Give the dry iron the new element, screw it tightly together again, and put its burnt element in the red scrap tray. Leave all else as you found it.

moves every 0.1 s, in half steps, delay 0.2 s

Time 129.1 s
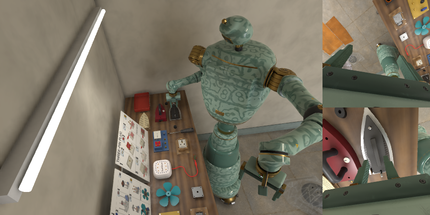C543 R495780546500600500600500505035e563715569 L567682329500600499425501566110e625639371

hold
hold
R500516500499498497500
R498534499
R497538501500498500500
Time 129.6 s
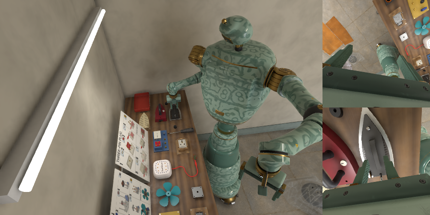C543 R495784546501600500600499506035e562716569 L567682329500600499425501566110e625639371

R499530502
R500516500
hold
R500500500
R500500500500500500465
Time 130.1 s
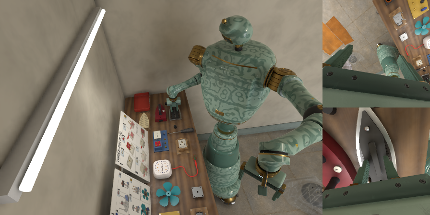C543 R495789546501600500600499507035e561717568 L567682329500600499425501566110e625639371

hold
hold
hold
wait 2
R500484500
R500472500
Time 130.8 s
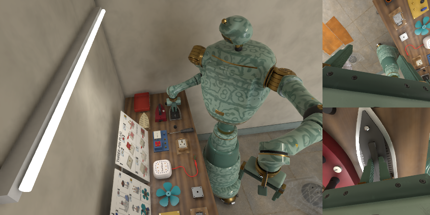C543 R495789546501600500600499506014e561717568 L567682329500600499425501566110e625639371

R499474502
R500484500
hold
R500494500
hold
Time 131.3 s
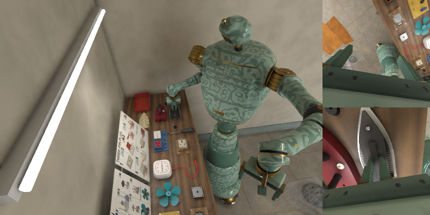C543 R495785546501600500600499506014e561716569 L567682329500600499425501566110e625639371

R499502502501500492500
R499510502501500485500e471514491
R498512499500500487500
R498510499501500492500
R500504500
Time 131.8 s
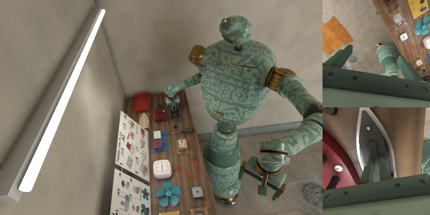C543 R495788546509600500599491506014e557718568 L567682329500600499425501566110e625639371

hold
R500488500500500506500
R502478501498500510500
R502474501500500513500
R503476499500500513500
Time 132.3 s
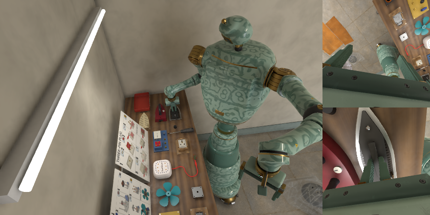C543 R494787546506600500600494507014e558717568 L567682329500600499425501566110e625639371

R503482499
hold
hold
hold
R502470501
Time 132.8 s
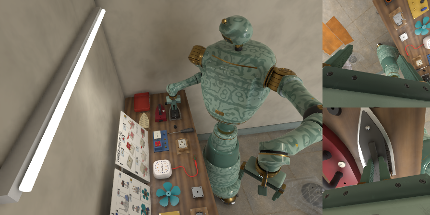C543 R495784546501600500600499506014e562716569 L567682329500600499425501566110e625639371

R502448505
R509452522
R516470544500498500500e523474524
R527484572500496500500e535464526
R535492590500496500500
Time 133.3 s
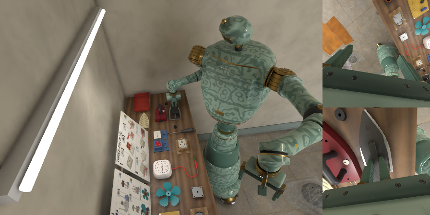C543 R497776552501600500600500507014e564712573 L567682329500600499425501566110e625639371

R539496597500496500500
R538494599e541464511
R535494600502498501500e542492479
R537500595502496501500e533502474
R532518576e516502485
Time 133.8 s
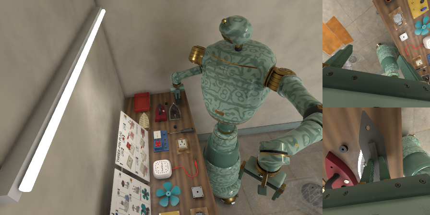C543 R506775576500600499599500510014e575703576 L567682329500600499425501566110e625639371

R523538553e499506491
R511556528e488518487
R503564510e480528484
R501552498
R501530496
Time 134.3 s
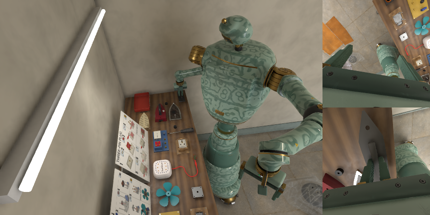C543 R511789589500600500599500512014e576707572 L567682329500600499425501566110e625639371

R501512496
hold
hold
hold
hold
R500500500500500500514
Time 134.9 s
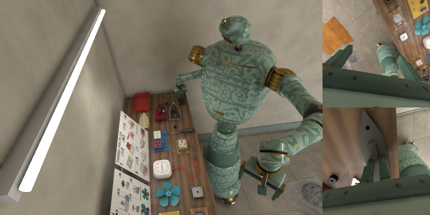C543 R511792588500600500599500512014e574708571 L567682329500600499425501566110e625639371

hold
hold
hold
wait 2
R500470496
R499442485
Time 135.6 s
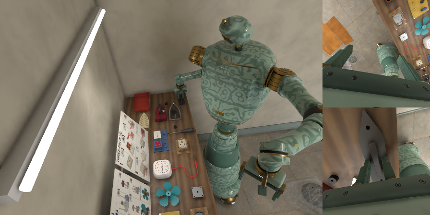C543 R511792588500600500599500512028e574708571 L567682329500600499425501566110e625639371

R496438460500502500500e520486499
R493452431498504499494e514502484
R490472407501504498500e508516473
R489492396501504498500e501528462
R487500391e498534454
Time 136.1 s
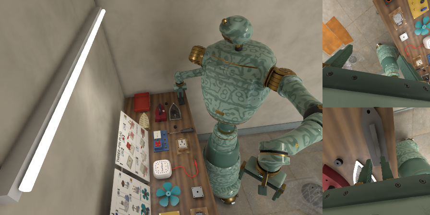C543 R509780575500600501600500509022e578707569 L567682329500600499425501566110e625639371

R489502391498502499500e495534451
R487502391500502500500e487528465
R488502393500504500500e482524474
R487500397e475524482
R490502407498502499500e474524484
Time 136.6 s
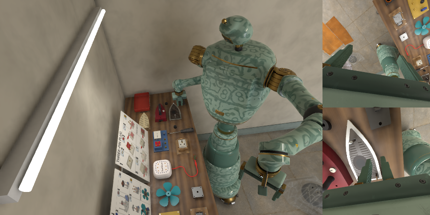C543 R506780543501600501600499506022e576715558 L567682329500600499425501566110e625639371

R493514431500502500500e479520482
R496524460
R498518482
hold
hold
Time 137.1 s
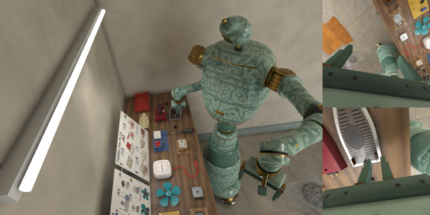C543 R504783530501600501600499505022e571720554 L567682329500600499425501566110e625639371

hold
hold
R499518502
R499536504
R499540502
R499530502
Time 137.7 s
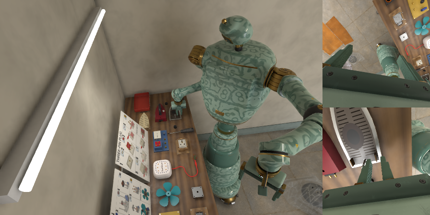C543 R504787530501600500600499505022e570720555 L567682329500600499425501566110e625639371

R500516500
hold
R500500500
R500500500497500501478
hold
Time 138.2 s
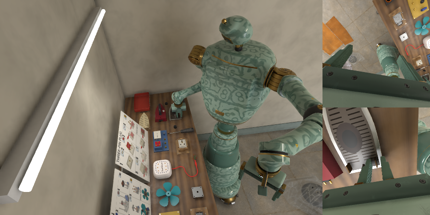C543 R504791530501600500600499505022e569720555 L567682329500600499425501566110e625639371

R499498502500500500500
hold
R500500500
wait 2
R502490501
R502476501
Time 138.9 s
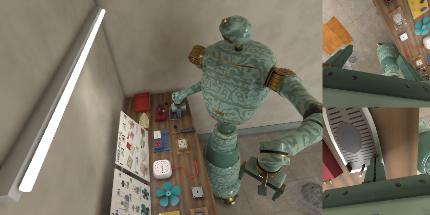C543 R504791530500600500600500505002e569720555 L567682329500600499425501566110e625639371

R500462500
R500454500e510498491
R500454500
R500462500
R500478500
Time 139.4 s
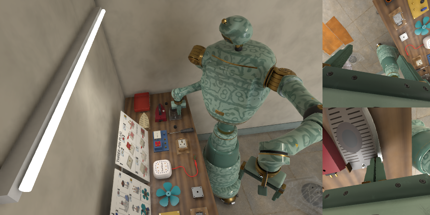C543 R504782530500600500600500505002e571719554 L567682329500600499425501566110e625639371

hold
R500498500
hold
R499494502
R494470504e495500509
R484448509e480500527
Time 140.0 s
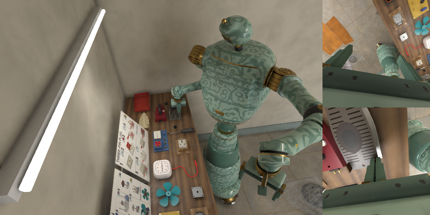C543 R504779530500600500600500505002e572719554 L567682329500600499425501566110e625639371

R459448519e453508529
R432462533e431518526
R412480542e415518522
R402494547500498500500e411514521
R401498549e411508521
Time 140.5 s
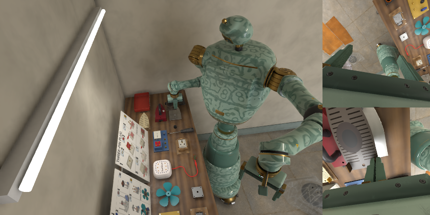C543 R493768536501600500600499506002e558722561 L567682329500600499425501566110e625639371

R401498549e412502519
R401496549e413496515
R401496549501498503500e415492511
R401498549e416488507
R403500549e415484505
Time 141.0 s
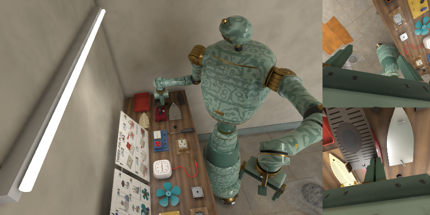C543 R467768549501600500600499507002e533722565 L567682329500600499425501566110e625639371

R403500549e414480502
R404504547499498502500e415474499
R415526541
R432550534
R457564523
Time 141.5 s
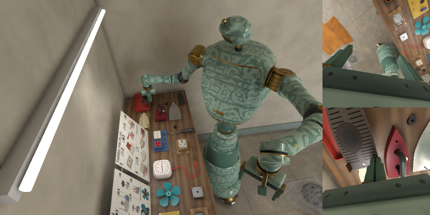C543 R441769561501600499600499508002e510716565 L567682329500600499425501566110e625639371

R483560511
R497540503
hold
hold
hold
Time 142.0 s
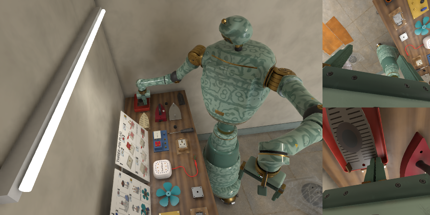C543 R433782565500600500600500508002e503714563 L567682329500600499425501566110e625639371

R502520501
R501538503500502500500
R499544502
R497538501
R500528500
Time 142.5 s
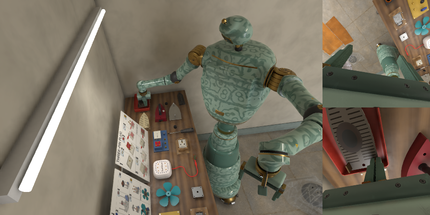C543 R433787566500600500600500508002e502714561 L567682329500600499425501566110e625639371

R502520501
R502510501
R500502500
hold
hold
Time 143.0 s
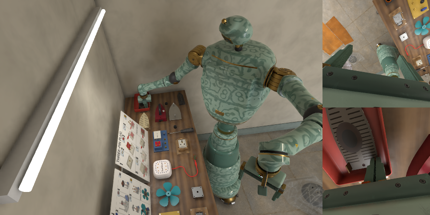C543 R433793566500600500600500508002e500713559 L567682329500600499425501566110e625639371

R500500500500500500511
hold
hold
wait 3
R500470500
R501444498500500500509
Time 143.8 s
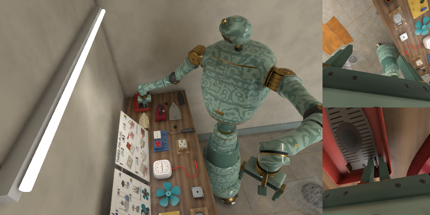C543 R433794566500600500600500508013e500713559 L567682329500600499425501566110e625639371

R504444482
R508460460
R510478431
R512494409e514526462
R514500399e512528451
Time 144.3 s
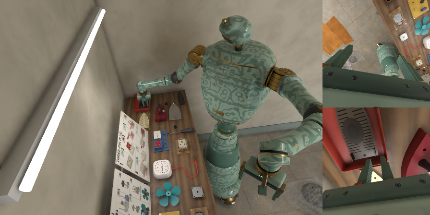C543 R433782560500600500600500508022e505716560 L567682329500600499425501566110e625639371

R515502397
R515500397
R515500395
R515502397500498500500
R515502397
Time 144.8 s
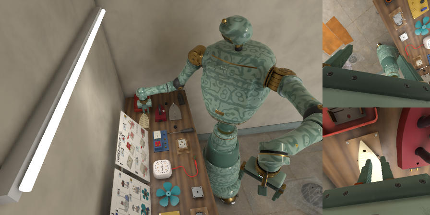C543 R437782530500600500600500508022e507722547 L567682329500600499425501566110e625639371

R513500413
R511500436
R507500464
hold
hold
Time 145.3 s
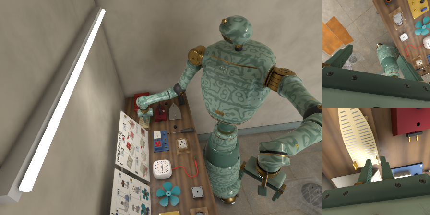C543 R440782510500600500600500509022e507724537 L567682329500600499425501566110e625639371

hold
hold
hold
R500516500
R500532500501498498500
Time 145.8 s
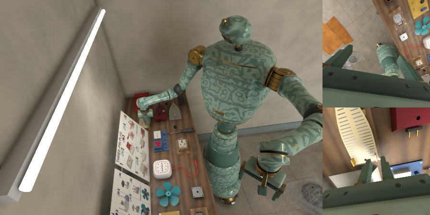C543 R440782509500600500600500509022e507724537 L567682329500600499425501566110e625639371

R500536500
R500528500
R500516500
hold
hold
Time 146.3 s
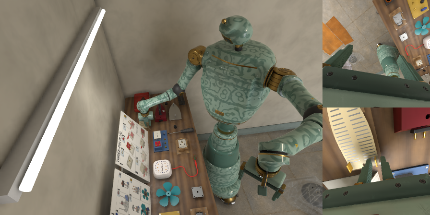C543 R440790509501600501600499509022e506724536 L567682329500600499425501566110e625639371

R500498500497500501478
hold
R499500502500500500500
hold
R502500501
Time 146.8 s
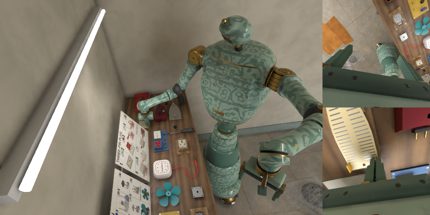C543 R440790509500600500600500510002e506724537 L567682329500600499425501566110e625639371

hold
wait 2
R500482500
R500458500
R502432501e510506491
R508416503
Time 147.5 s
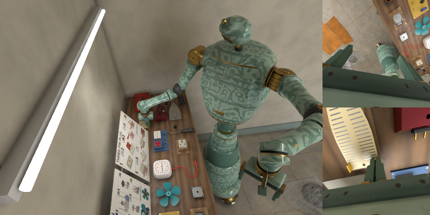C543 R440787509500600500600500510002e507724537 L567682329500600499425501566110e625639371

R527420508
R549436516
R574464525
R591486531501502498500
R601498533501504498500
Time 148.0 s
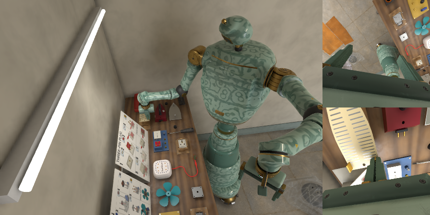C543 R450768512500600499600500509002e517728536 L567682329500600499425501566110e625639371

R601500533
R601500533503502499500
R601502533
R599502532501502498500e600488529
R591504530e594482528
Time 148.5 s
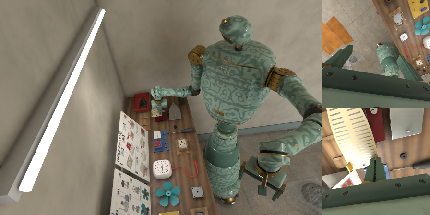C543 R473767520500600500600500507002e543730543 L567682329500600500425501566110e625639371

R570520524e574480532
R546538515500502500500
R521550508
R506552502
R500534500
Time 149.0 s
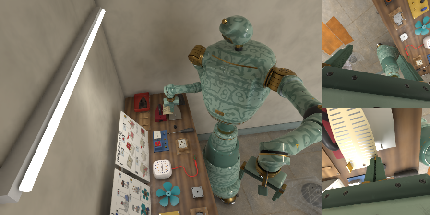C543 R492774526500600500600500505002e559725550 L567682329500600499425501566110e625639371

R502512501500500500500
R502500501
hold
hold
hold
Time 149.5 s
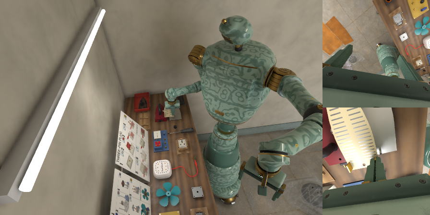C543 R492779525500600500600500505002e559725552 L567682329500600499425501566110e625639371

hold
R498498499
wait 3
R518500509
R535500515
R544500519
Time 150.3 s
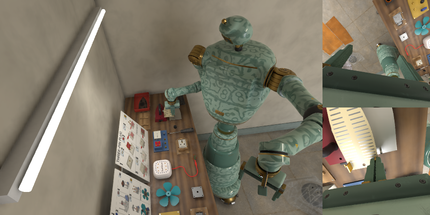C543 R492779525500600500600500505002e560725552 L567682329500600499425501566110e625639371

R542502518
R537504516
R528506510
R515508506
R505512504
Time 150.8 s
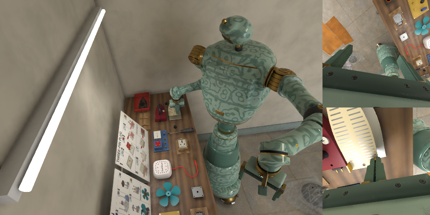C543 R502779530500600500600500505002e570719557 L567682329500600499425501566110e625639371

hold
R500502500
hold
hold
R500506500
R501512498
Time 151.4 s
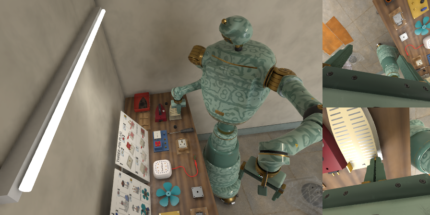C543 R504781530500600500600500505002e570719557 L567682329500600499425501566110e625639371

R501514498
R500512500
R499508502
hold
hold
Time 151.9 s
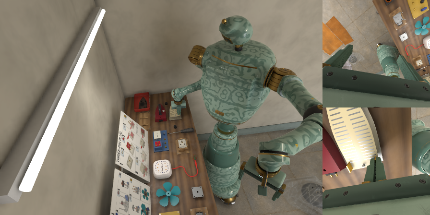C543 R504784530500600500600500505002e570719557 L567682329500600499425501566110e625639371

hold
R500516500
R500532500e496504494
R500532500
R502522501
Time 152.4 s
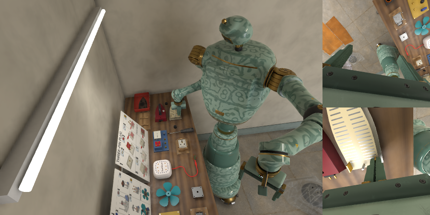C543 R504788530500600500600500505002e569719557 L567682329500600499425501566110e625639371

R502510501
hold
hold
R502504501501498498511
hold
hold
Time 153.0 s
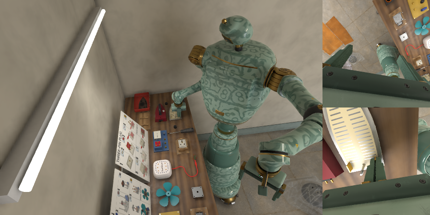C543 R504791530500600500600500505002e569720557 L567682329500600499425501566110e625639371

R499498502
hold
hold
hold
R500470500
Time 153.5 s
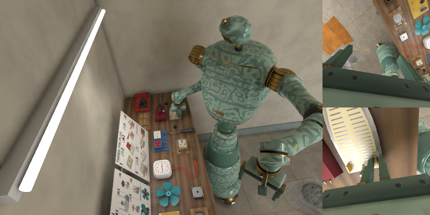C543 R504791530501600500600499506013e569720557 L567682329500600499425501566110e625639371

R500444500
R503440510500498500500
R504452523500498500523
R507472551500498500500e515478529
R508490582500498500500e518466545
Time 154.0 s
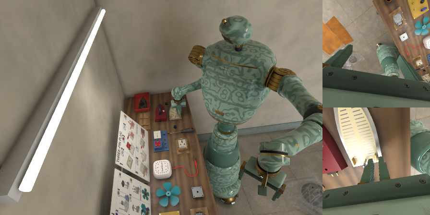C543 R504780532500600500600500507013e571718559 L567682329500600499425501566110e625639371

R510496600500498500500e518458554
R512498607500498500500e518454556
R512498605500498500500e515452550
R512498605500496500500e513452545
R512498607e514468525
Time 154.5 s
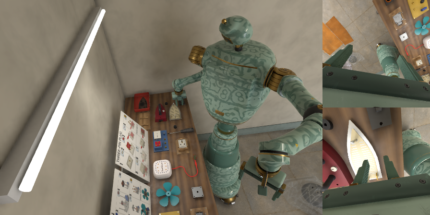C543 R507779557500600500600500508036e575707572 L567682329500600499425501566110e625639371

R512498607500498500500e517494494
R512500600500498500500e511504487
R512506588500498500500e502498501
R509522561
R504534536
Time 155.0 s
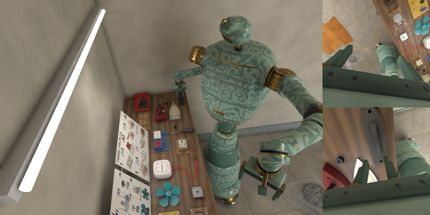C543 R510779584500600499599500511036e578703574 L567682329500600499425501566110e625639371

R501526513502498501500
hold
R501500498
hold
R500502500
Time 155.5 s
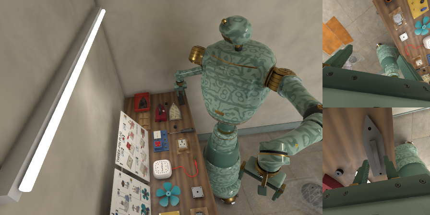C543 R511784589500600500599500512036e576704574 L567682329500600499425501566110e625639371

R498518499500502500500
R498534499
R500538500
R501532503
R500518500
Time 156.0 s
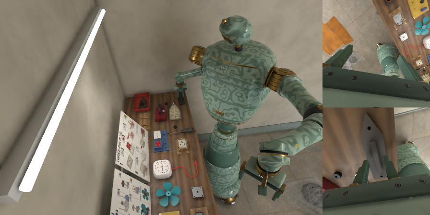C543 R511790589500600500599500511036e575706573 L567682329500600499425501566110e625639371

R500506500
hold
R502500501500500500464
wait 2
R500498500
hold
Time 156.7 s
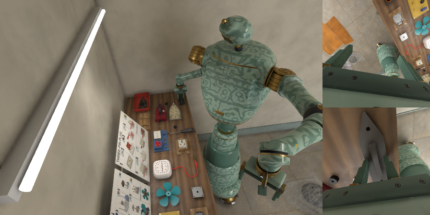C543 R511792589500600500599500511036e574707572 L567682329500600499425501566110e625639371

hold
hold
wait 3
R500478500e507496498
R501456498
R497432490
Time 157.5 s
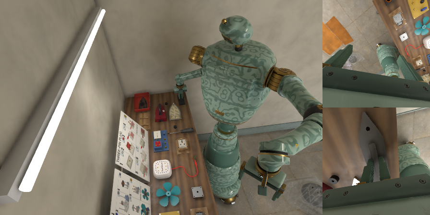C543 R511790589500600500599500511014e574707572 L567682329500600499425501566110e625639371

R494422476
R488442446500502500500e511494500
R482472417500504500500
R476492397499504502500
R476498391499504502500e486538463
